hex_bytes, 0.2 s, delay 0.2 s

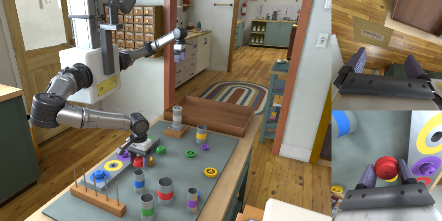R -107 622 895, 0 100 0, -88 0 48, 56. L 99 378 1756, 0 100 0, -36 0 -93, 94. Base. Camera 1513, 0 40 92, 100 0 0

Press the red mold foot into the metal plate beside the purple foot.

6749087BB8067F665D85B800800800800800800000800800800
